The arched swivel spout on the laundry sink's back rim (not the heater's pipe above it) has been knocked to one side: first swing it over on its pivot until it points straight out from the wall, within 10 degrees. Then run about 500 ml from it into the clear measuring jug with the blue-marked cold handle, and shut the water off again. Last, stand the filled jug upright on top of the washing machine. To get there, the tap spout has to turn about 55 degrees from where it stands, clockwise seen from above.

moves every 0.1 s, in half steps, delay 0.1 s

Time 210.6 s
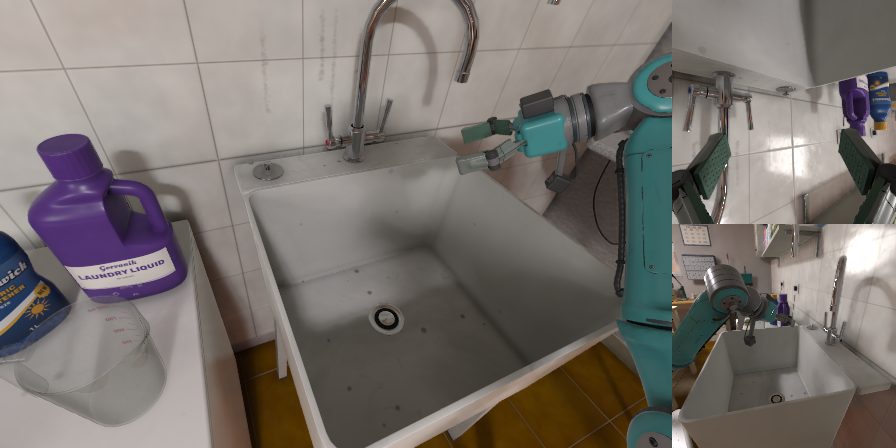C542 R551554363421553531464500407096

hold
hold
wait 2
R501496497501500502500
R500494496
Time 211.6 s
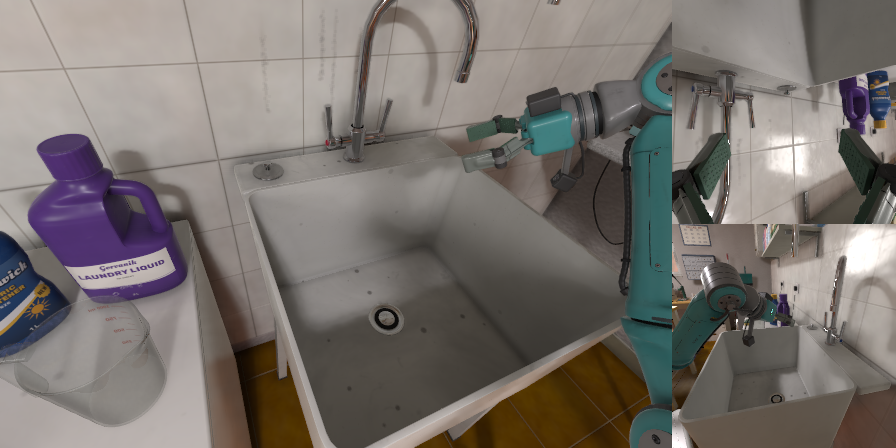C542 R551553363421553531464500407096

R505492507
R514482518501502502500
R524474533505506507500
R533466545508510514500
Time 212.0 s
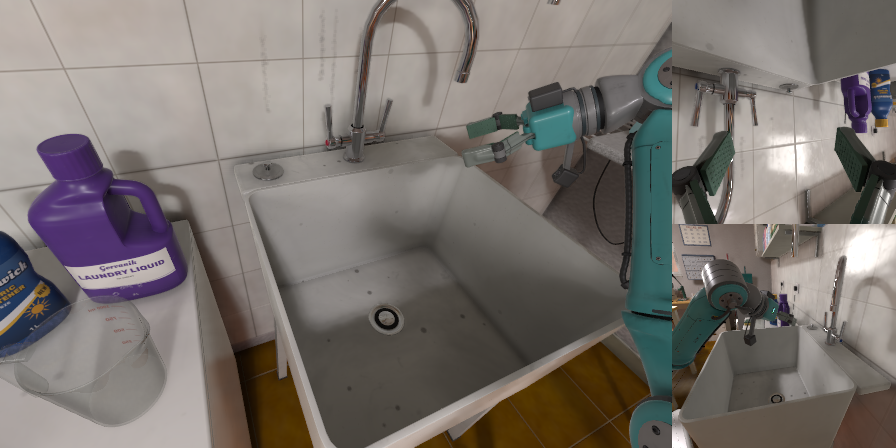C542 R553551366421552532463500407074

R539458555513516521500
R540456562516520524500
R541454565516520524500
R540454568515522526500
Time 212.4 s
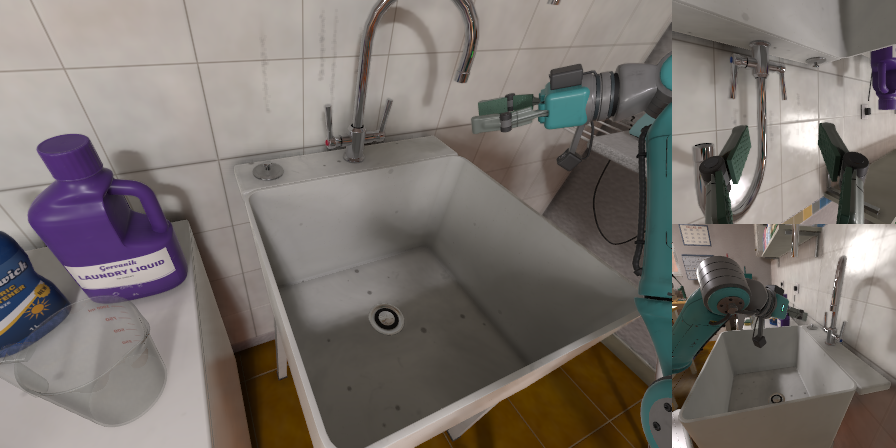C542 R561543379419536546452502412064

R533456567515522526500
R518458562517522526500
R494464561515520522500
R468478560510514515500
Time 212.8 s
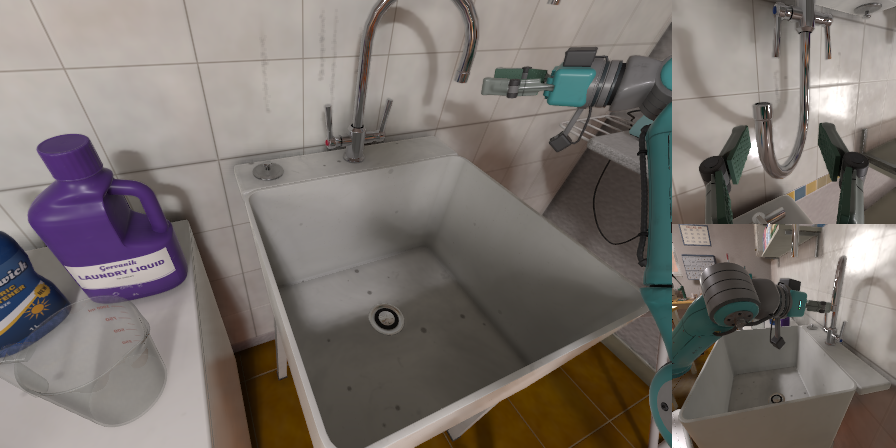C542 R567534394422515561438501421064

R456488552506508510500
R461494537
R470498523
R480500514
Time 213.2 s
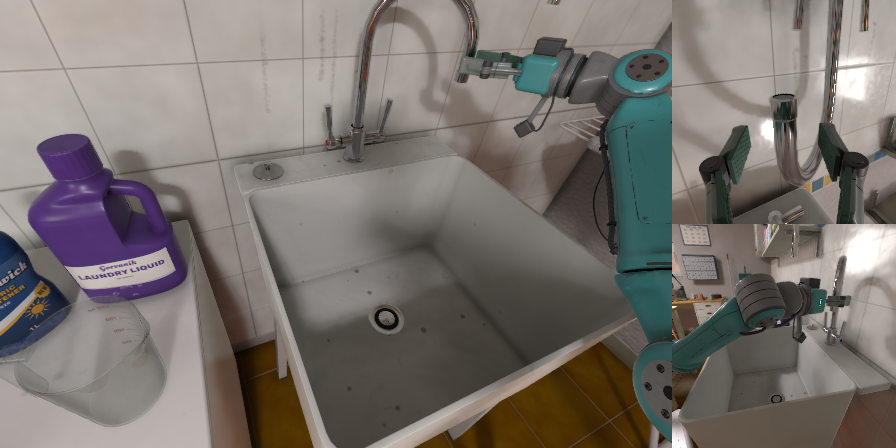C542 R559532405424508565435500424064

R488498507
hold
hold
R501496497500502500460
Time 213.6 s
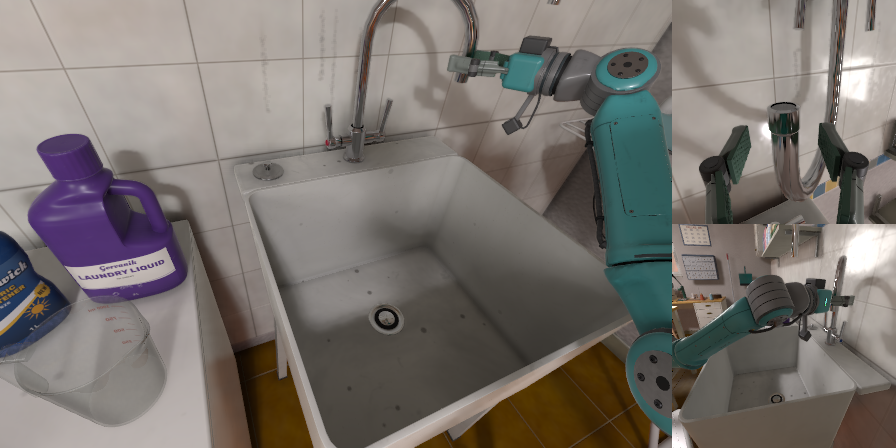C542 R557532407425507565435500424064

R501496497501502502460
R501498497503500501460
hold
R501496497500500500460
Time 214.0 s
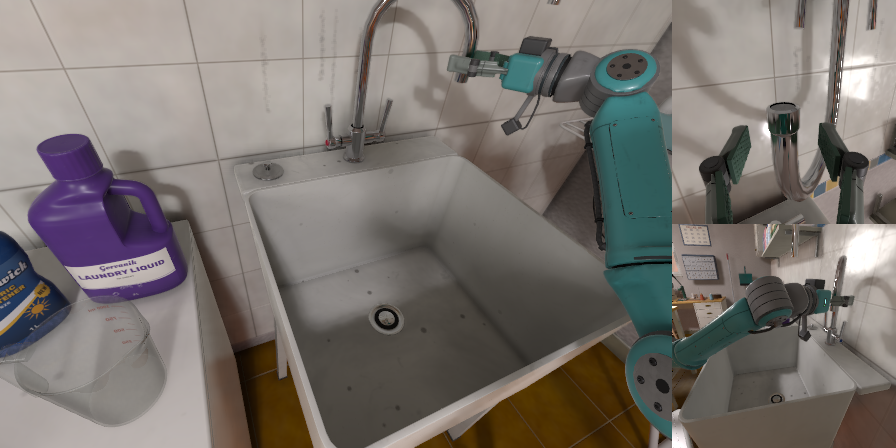C542 R557533407425507566434500425056

R499496498500500500460
R499496498500500500470
R501496497
hold
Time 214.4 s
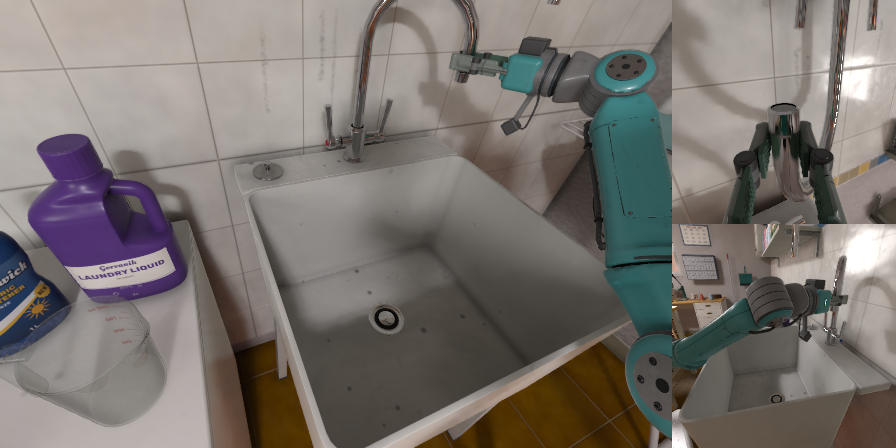C542 R556532407425507566434500425021

hold
hold
R499496487500504500500
R495496472500510500500
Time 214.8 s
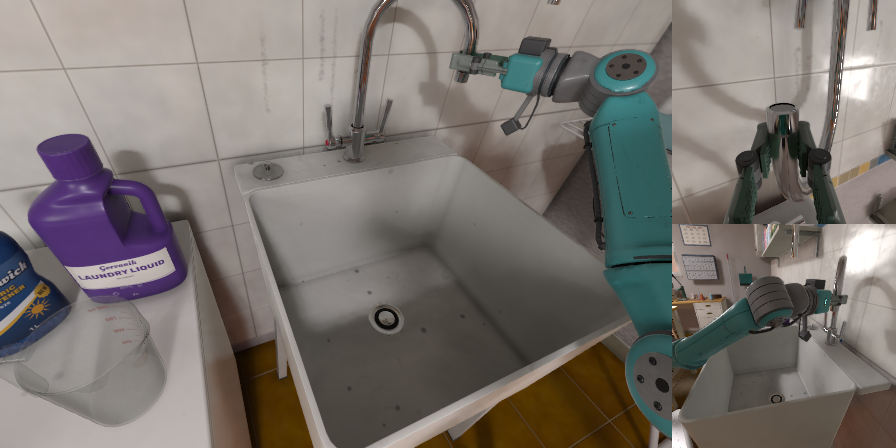C542 R556532407425507566434500425021

R488496453500516500500
R481496441500518500500
R474496439500520500500
R470496441500520500500
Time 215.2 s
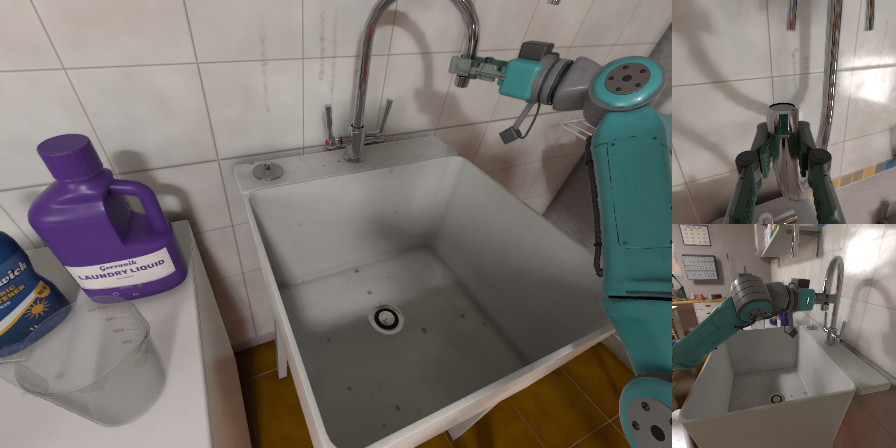C542 R553532397436507576423500436021

R464496441500520500500
R459498445500522500500
R454498449503522501500
R451498453501522502500
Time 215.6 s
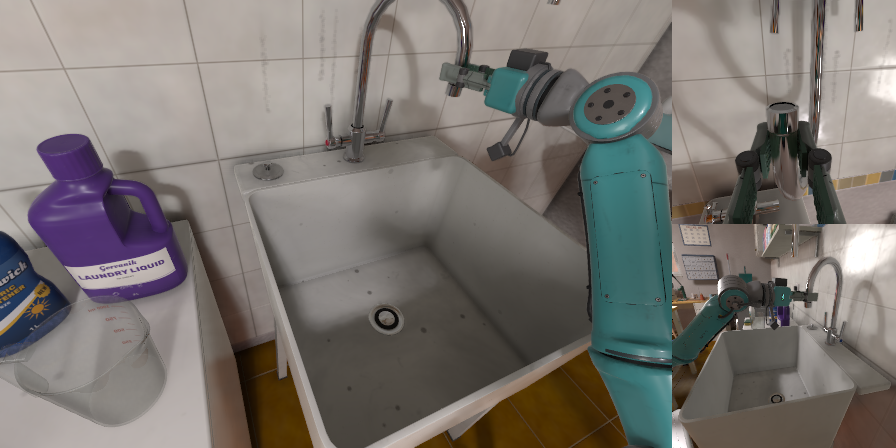C542 R545532385451507587413500451021

R449498458500522500500
R447498463500522500500
R449498469500518500500
R459498478500514500500
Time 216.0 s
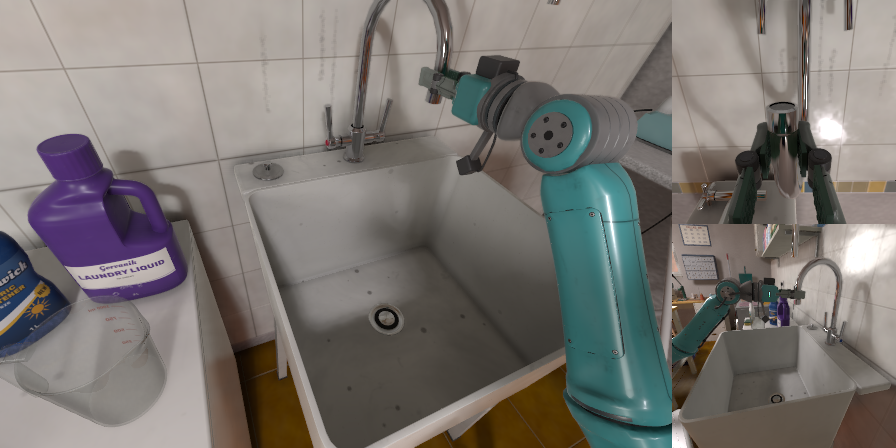C542 R534532376468507594405500468021

R473496487500508500500
hold
hold
R499496498500498500529
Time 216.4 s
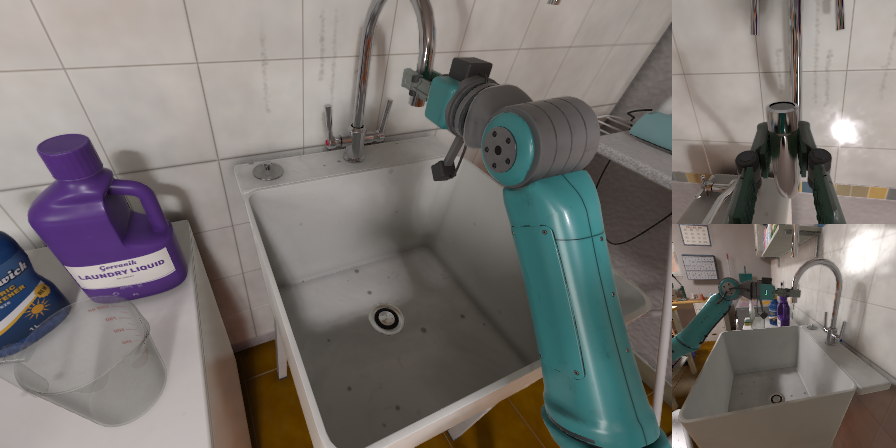C542 R530532374474507596404500474021

hold
hold
hold
hold
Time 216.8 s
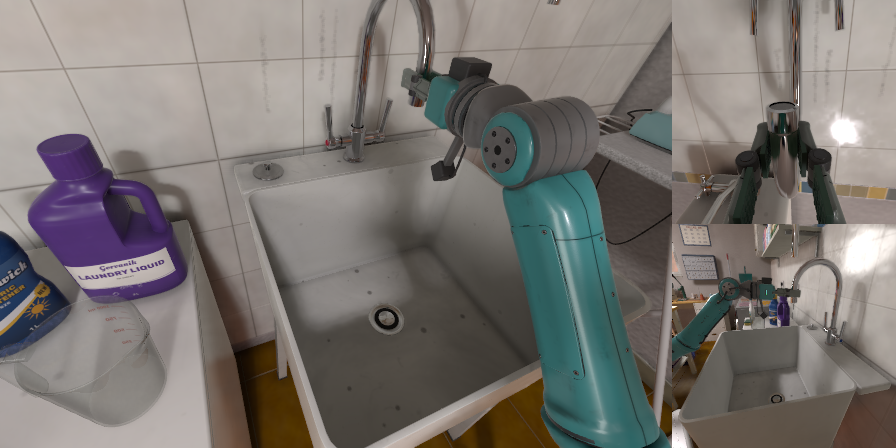C542 R529532374474507596404500473028

R502500499
hold
R504498488
R508496471
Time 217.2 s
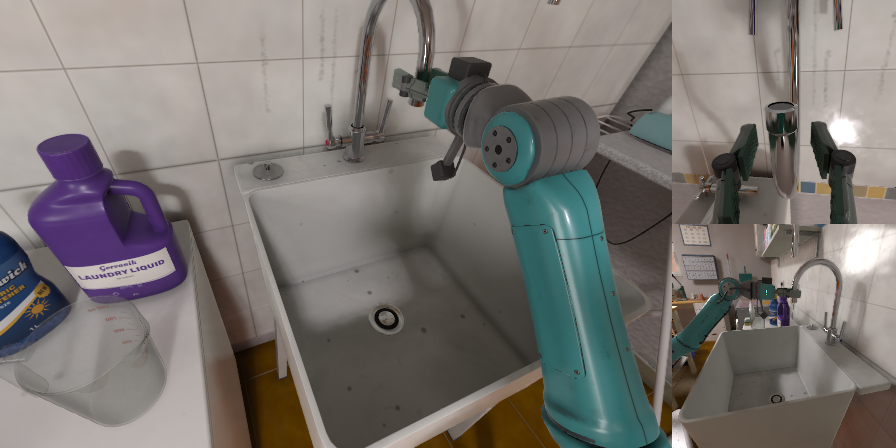C542 R529532374473507596404500473050

R510496449497498499500
R506498429496494495500
R492502415493490492500
R472510408485486489500
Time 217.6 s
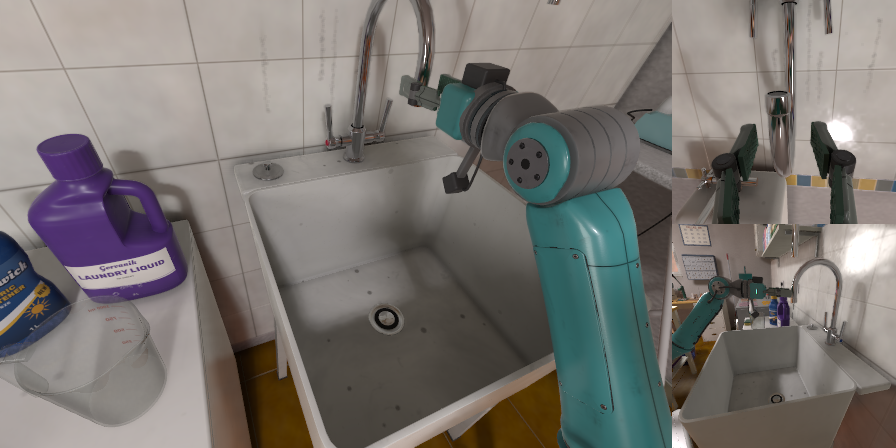C542 R530532361470510595405502470050

R453516415481482484500
R438520430480480482500
R427522441477478481500
R421524447476476482500
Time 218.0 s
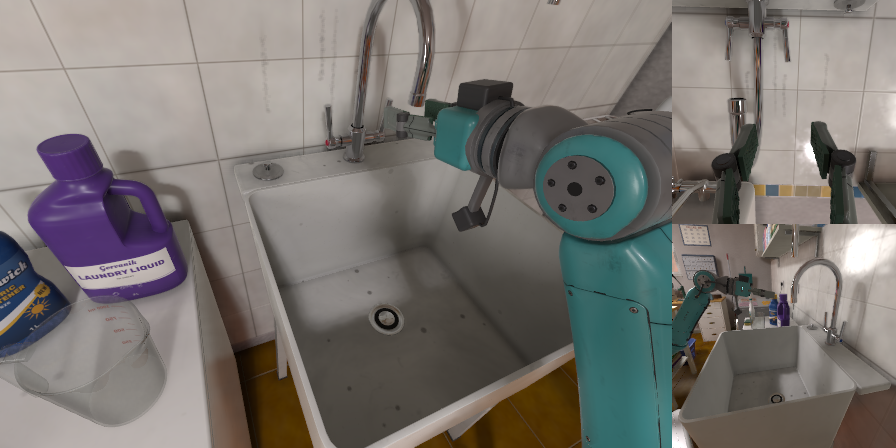C542 R519536344460527588410508457050

R418524451477476481500
R414526452477478481500
R410524452477478481500
R410524452477478481500
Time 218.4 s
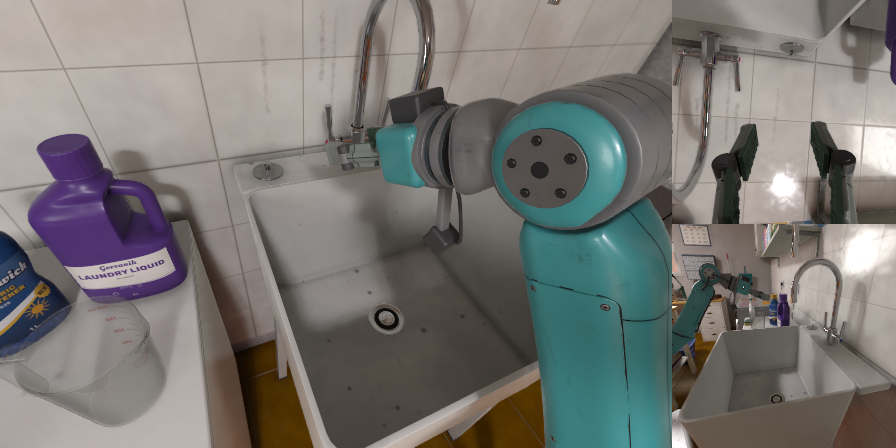C542 R500543333452547574420511441050

R410524452477478481500
R411524454478478483500
R411524454478478483500
R411524454478478483500
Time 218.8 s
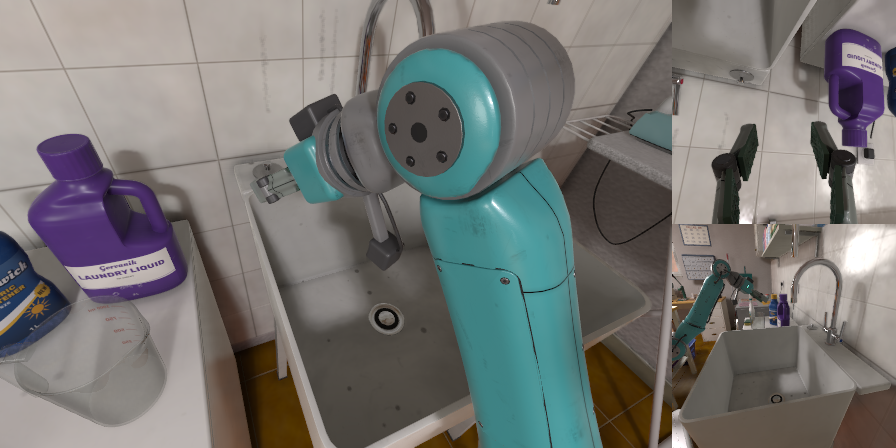C542 R479549323449565557432511427050

R411524456478478483500
R414524457476478482500
R417524458476476482500
R419526459478476483500
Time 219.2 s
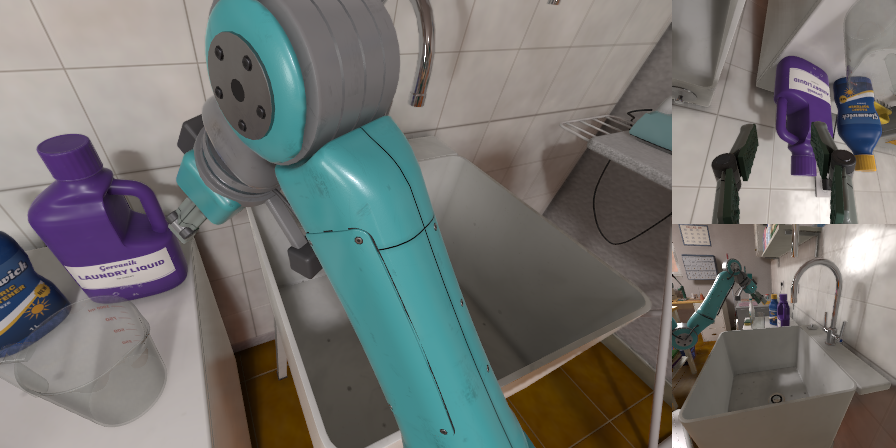C542 R459555314452581535447505415050

R424532461480480482500
R430540465481482484500
R449542475485484489500
R473540487491490495500
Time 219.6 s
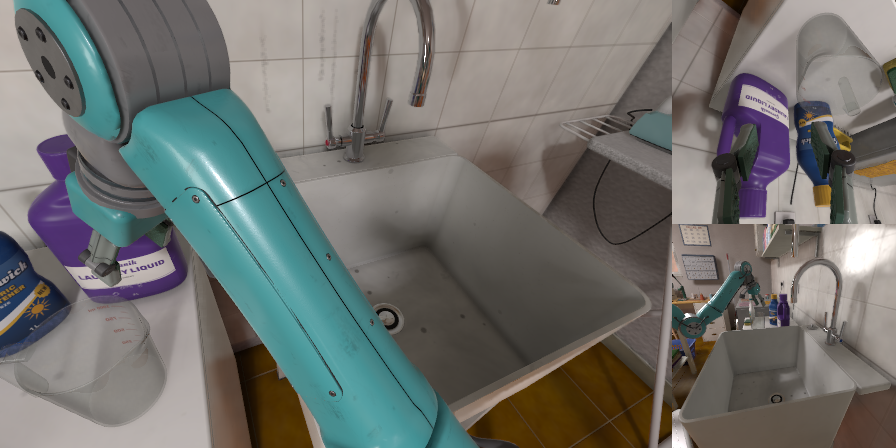C542 R442563306460590515461498408050

R489528494
R497512497498500501500
R502500499
hold
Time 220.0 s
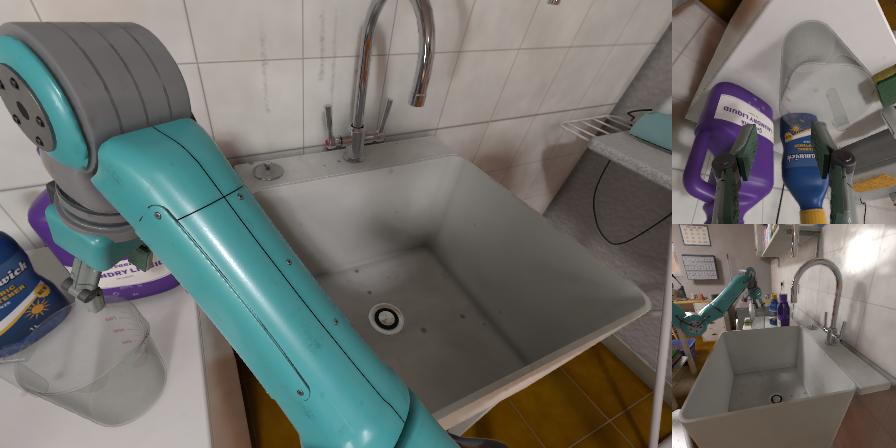C542 R440569304461591511463496407050

hold
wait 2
R504498500
hold
hold
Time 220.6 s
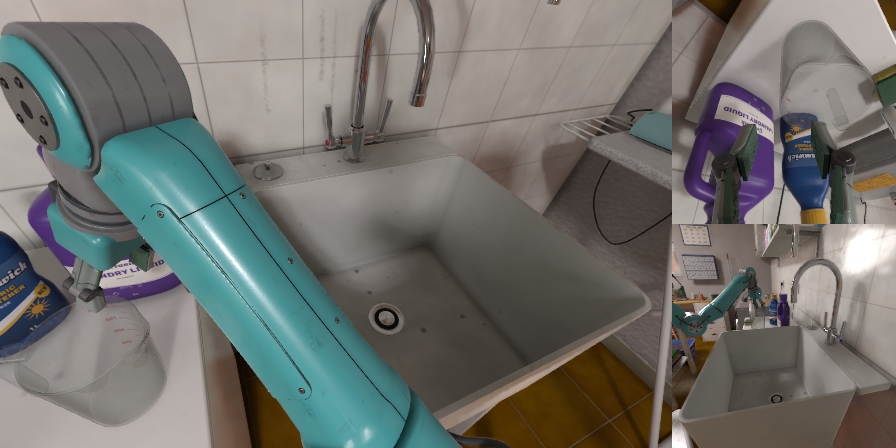C542 R440569305461591511463496407050

R500500500
R493512503499500498500
R483528507499498496500
R478546509499498496500
